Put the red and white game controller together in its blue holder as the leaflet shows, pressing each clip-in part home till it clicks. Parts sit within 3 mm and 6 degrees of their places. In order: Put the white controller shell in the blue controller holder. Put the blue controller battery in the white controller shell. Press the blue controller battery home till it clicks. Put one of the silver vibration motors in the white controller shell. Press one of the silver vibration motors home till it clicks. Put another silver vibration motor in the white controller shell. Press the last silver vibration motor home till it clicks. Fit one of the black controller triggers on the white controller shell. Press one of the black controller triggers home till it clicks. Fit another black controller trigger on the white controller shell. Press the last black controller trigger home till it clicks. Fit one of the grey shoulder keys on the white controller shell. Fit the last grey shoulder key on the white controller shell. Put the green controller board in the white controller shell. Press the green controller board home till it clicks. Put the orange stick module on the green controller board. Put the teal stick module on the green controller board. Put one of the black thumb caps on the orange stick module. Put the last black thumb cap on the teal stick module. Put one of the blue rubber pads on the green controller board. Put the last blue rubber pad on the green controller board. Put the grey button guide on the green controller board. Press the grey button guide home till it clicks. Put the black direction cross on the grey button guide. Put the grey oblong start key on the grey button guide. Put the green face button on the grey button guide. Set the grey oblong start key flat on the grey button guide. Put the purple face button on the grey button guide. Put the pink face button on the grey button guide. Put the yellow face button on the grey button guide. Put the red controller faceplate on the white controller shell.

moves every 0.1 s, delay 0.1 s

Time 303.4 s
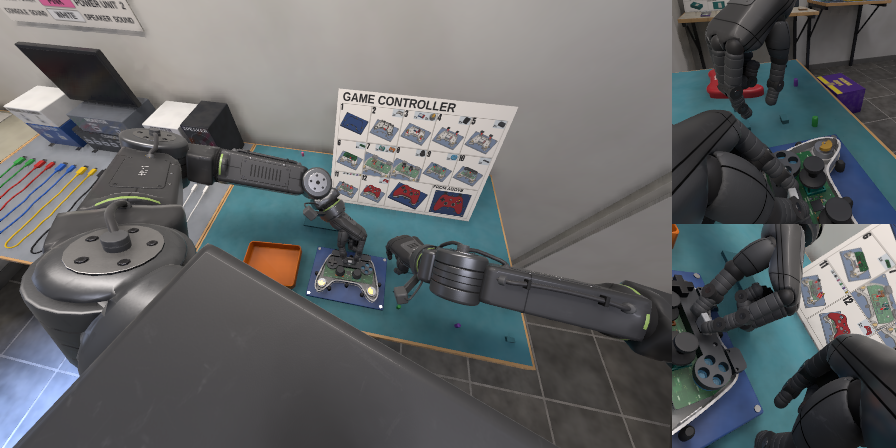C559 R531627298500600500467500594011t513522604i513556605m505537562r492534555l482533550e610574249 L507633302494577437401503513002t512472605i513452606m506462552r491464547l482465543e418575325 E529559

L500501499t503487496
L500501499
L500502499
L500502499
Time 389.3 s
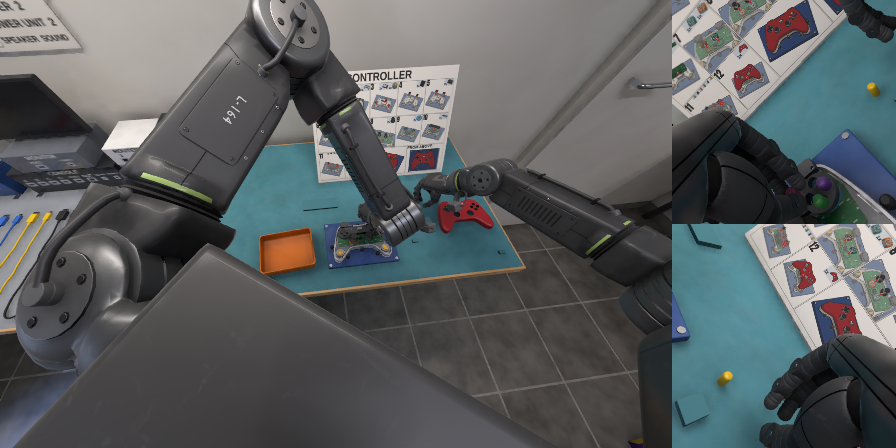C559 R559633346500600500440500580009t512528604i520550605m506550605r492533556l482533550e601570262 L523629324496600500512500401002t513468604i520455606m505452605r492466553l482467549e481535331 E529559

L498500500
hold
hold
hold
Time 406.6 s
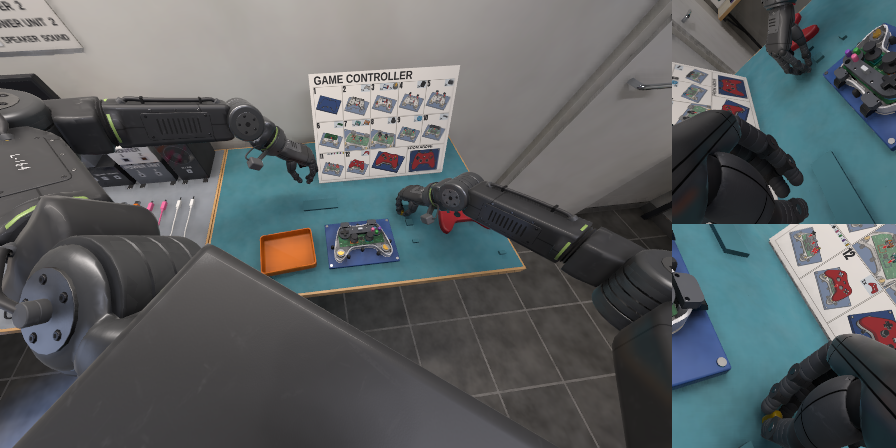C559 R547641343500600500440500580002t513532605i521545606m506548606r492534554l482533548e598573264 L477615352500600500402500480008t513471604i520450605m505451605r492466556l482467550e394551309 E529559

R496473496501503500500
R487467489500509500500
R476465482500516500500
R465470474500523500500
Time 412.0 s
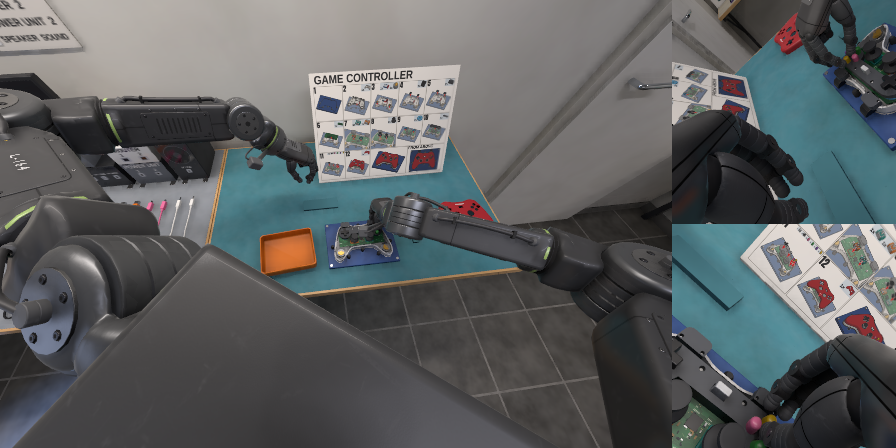C559 R525632328501600500487500599008t513528605i520549606m506550606r492534554l482533548e593575268 L477615352500600500402500480008t513471604i520450605m505451605r492466556l482467550e395551309 E529559

R502486500
R505482501500500501500t500498500
R506482503t500503499i500502500r500500501l500500501
R507486503t500504499i500501500
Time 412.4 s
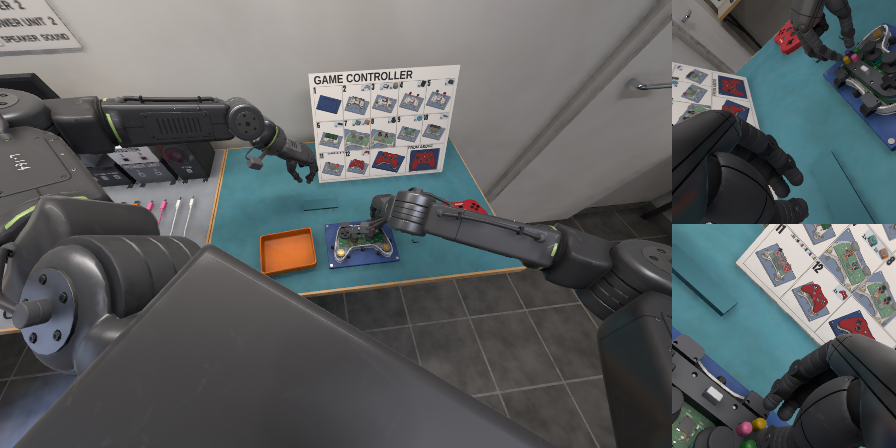C559 R525628328500600500487500599012t512525605i520549606m506550606r492534554l482533548e595572268 L477615352500600500402500480008t513471604i520450605m505451605r492466556l482467550e395551310 E529559

R505491502
Rr500500501l500500501
hold
Rt500501500
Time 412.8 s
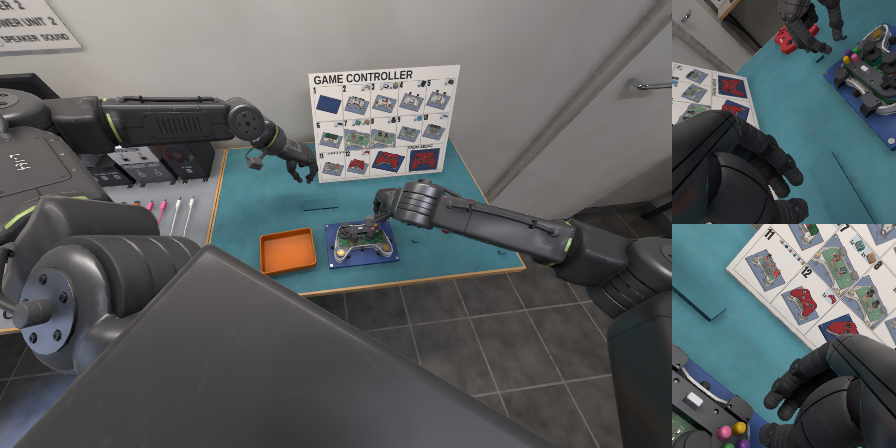C559 R527625329500600500487500599009t512529605i520550606m506550606r492534555l482533550e595571267 L477615352500600500402500480008t513471604i520450605m505451605r492466556l482467550e395551310 E529559

hold
hold
R507500501
R515500503
R530499506
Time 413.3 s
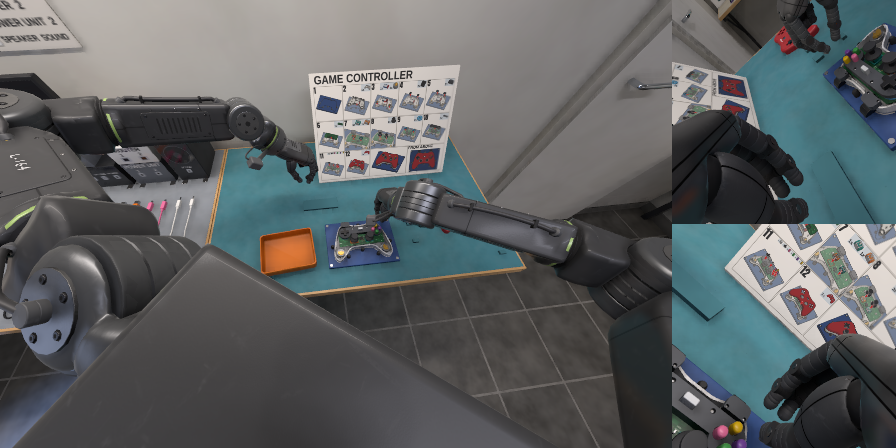C559 R529625330500600500487500599008t513529605i520550606m506550606r492534555l482533550e596571267 L477615352500600500402500480008t513471604i520450605m505451605r492466556l482467550e395551310 E529559

R544499509e520492483
R560499513500501500500e526487477
R571499516
R578499518
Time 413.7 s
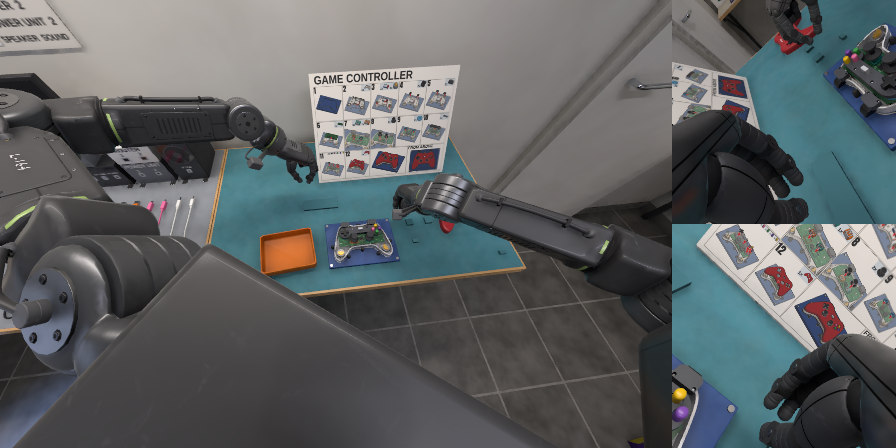C559 R546625334500600500488500599008t513529605i520550606m506550606r492534555l482533550e604568260 L477615352500600500402500480008t513471604i520450605m505451605r492466556l482467550e394551310 E529559

R581499518
R581500518
R580501518
R573505517501501500500e507496490
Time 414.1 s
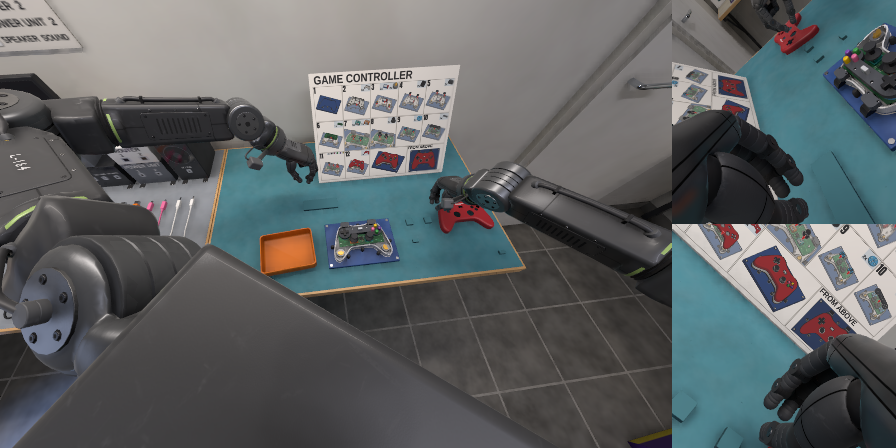C559 R572625341500600499488501599008t513529605i520550606m506550606r492534555l482533550e610565253 L477615352500600500402500480008t513471604i520450605m505451605r492466556l482467550e394551310 E529559

R564511514
R549519510
R533524506
R519523503
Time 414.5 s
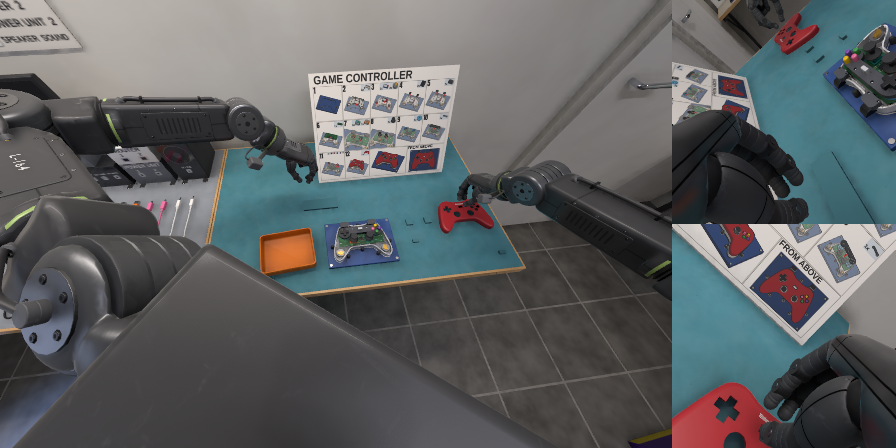C559 R589630345499600500488500599008t513529605i520550606m506550606r492534555l482533550e610567252 L477615352500600500402500480008t513471604i520450605m505451605r492466556l482467550e394551309 E529559

R509518500
R503510499
hold
R500501499
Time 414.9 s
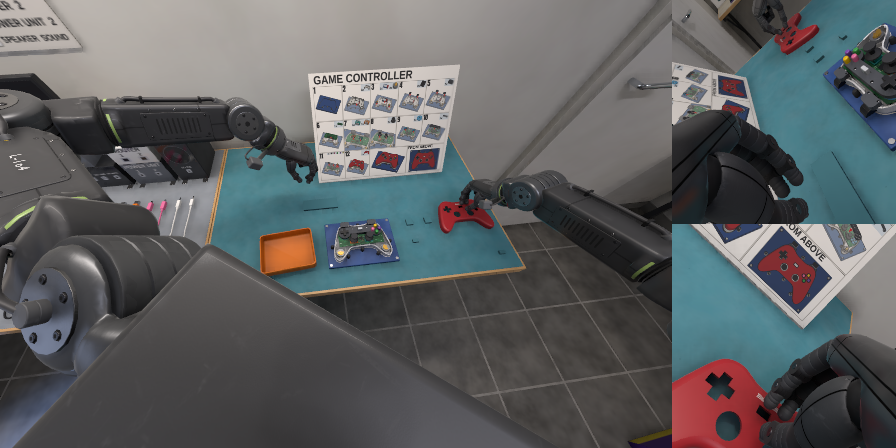C559 R592635345500600500489500599008t513529605i520550606m506550606r492534555l482533550e609569252 L477615352500600500402500480008t513471604i520450605m505451605r492466556l482467550e394551309 E529559

hold
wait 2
Rt500496501i500506501m499497497
Rt500484502i499519502m499488487
Rt500471501i497530501m499485472
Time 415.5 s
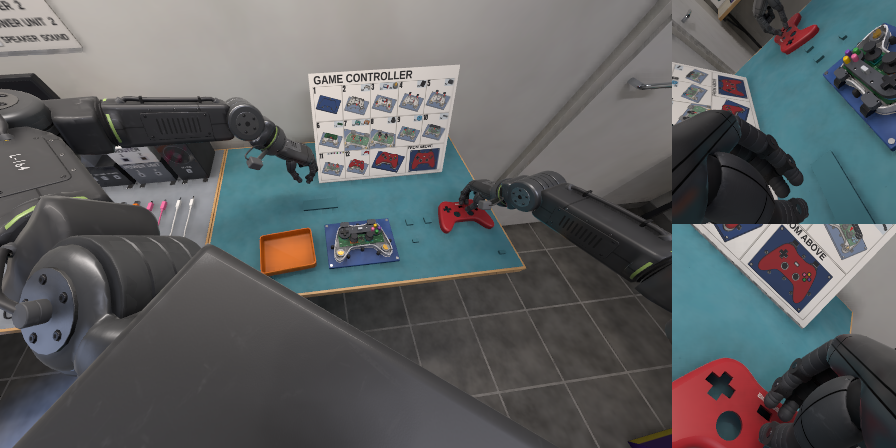C559 R592635346500600500489500599014t512524606i520557607m505545601r492534555l482533550e609569252 L477615352500600500402500480008t513471604i520450605m505451605r492466556l482467550e394551309 E529559

Rt500466498i495531497m500490464
Rt500475496i495521496m500498475
Rt500486497i495510497m501501487
hold
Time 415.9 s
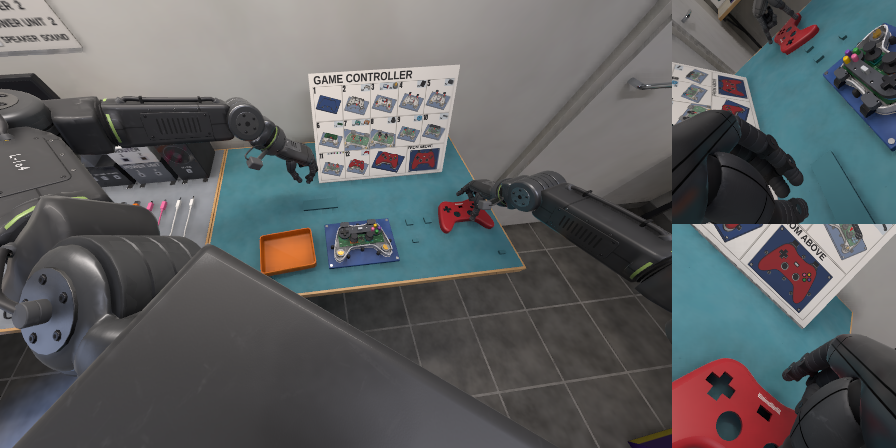C559 R592635346500600500489500599057t513491604i515587605m505536566r492534555l482533550e609569252 L477615352500600500402500480008t513471604i520450605m505451605r492466556l482467550e394551309 E529559

Rm501501496
R500500499t500504501i499498500
R500503499t500502501
R499508499t500504501i499496501
R499513498i500498501
